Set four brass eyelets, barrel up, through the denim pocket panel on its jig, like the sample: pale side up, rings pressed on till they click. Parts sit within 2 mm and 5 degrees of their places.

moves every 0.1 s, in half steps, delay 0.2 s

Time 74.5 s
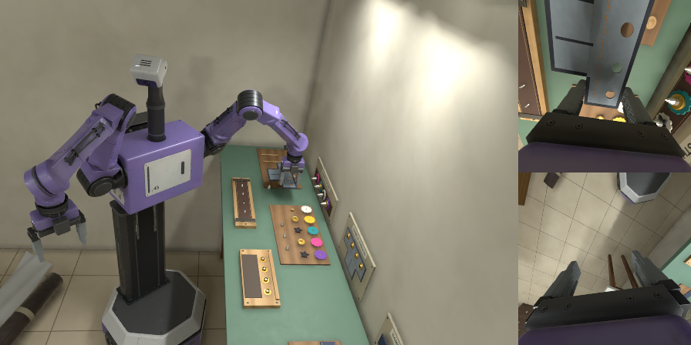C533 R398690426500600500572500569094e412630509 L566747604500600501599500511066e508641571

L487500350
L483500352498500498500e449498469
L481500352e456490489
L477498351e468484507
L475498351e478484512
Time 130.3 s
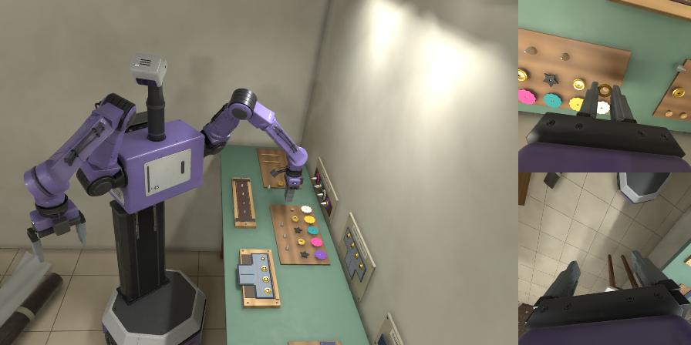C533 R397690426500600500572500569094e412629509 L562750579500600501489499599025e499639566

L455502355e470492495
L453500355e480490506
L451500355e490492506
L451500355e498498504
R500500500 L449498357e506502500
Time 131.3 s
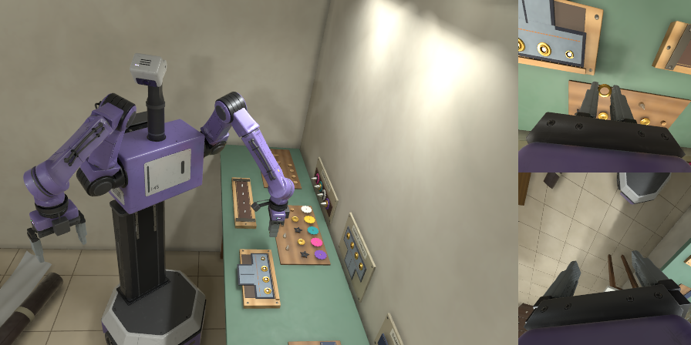C533 R397690426500600500572500569094e412629509 L543751522500600501489499599025e494641561

L479566442e525546461
L491560470e523536473
L496540490e518520486
Le512510494
hold
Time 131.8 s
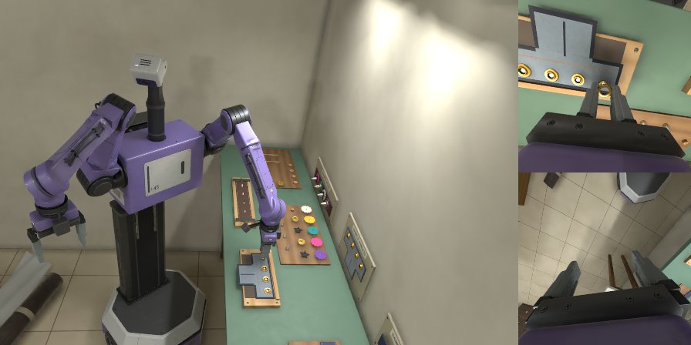C533 R397690426500600500572500569094e412629509 L537761507500600500489500599025e499648554

hold
hold
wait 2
L502506500
L502510500
L500514500
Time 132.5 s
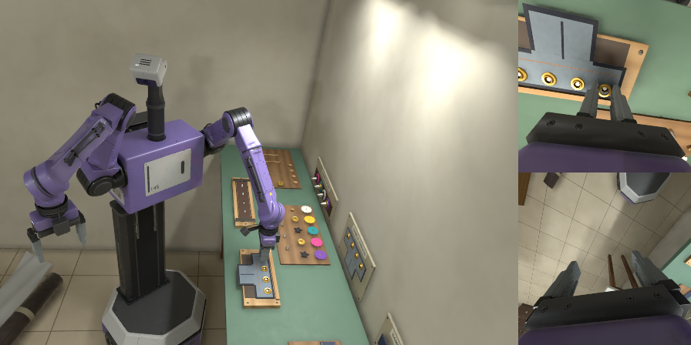C533 R397690426500600500572500569094e412629509 L537762507500600500489500599025e500649554

L500512500
L500508500
hold
hold
hold
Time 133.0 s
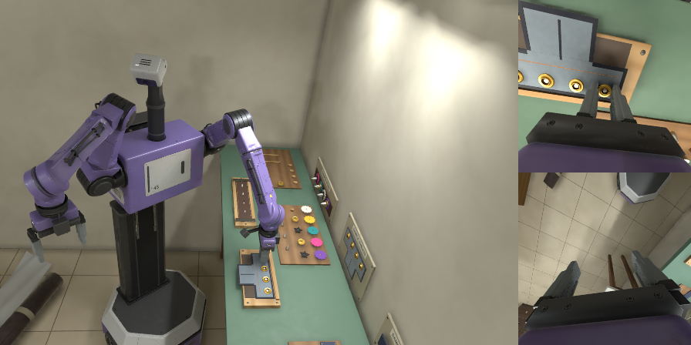C533 R397690426500600500572500569094e412629509 L537765507500600500489500599025e501650553

L500500500500500500510
L500500500500500500506
hold
hold
L500498502
L500494502
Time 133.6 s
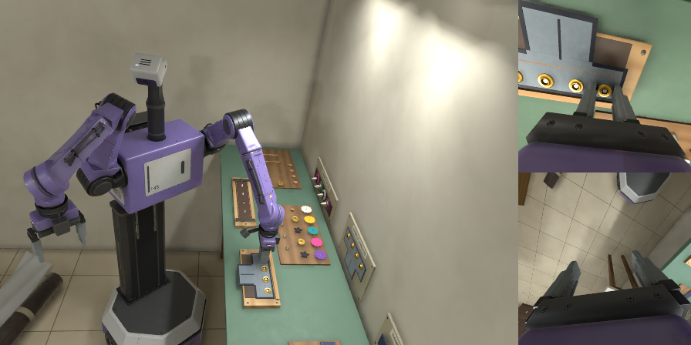C533 R397690426500600500572500569094e412629509 L537765507500600500489500599031e501650553

L500488500
L500488500
hold
L500496500
hold
L500500500500500500488
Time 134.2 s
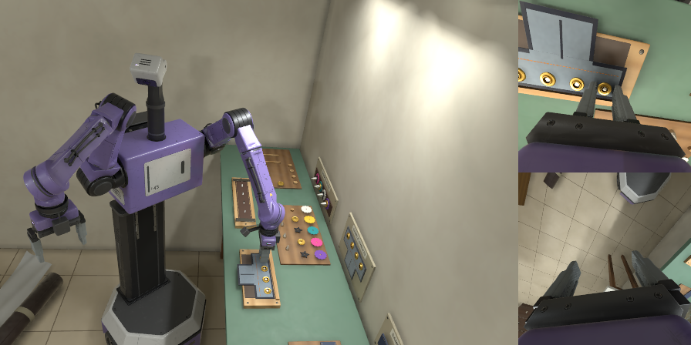C533 R397690426500600500572500569094e412629509 L537763507500600500490500599031e500649554

hold
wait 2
L500502500
L500506500
L500510500
L500514500
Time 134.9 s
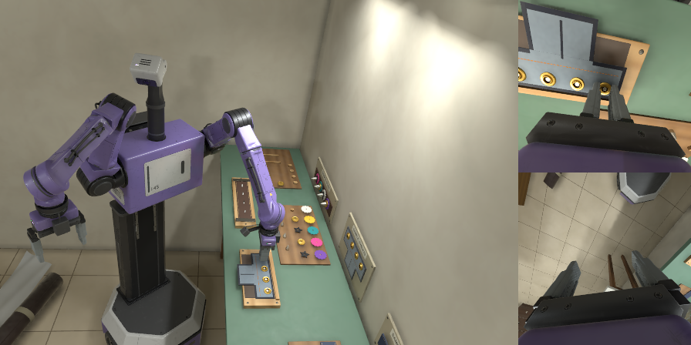C533 R397690426500600500572500569094e412629509 L537763507500600500490500599019e500649554

L500514500
L500520500
L500524500
L500530502
L500534502
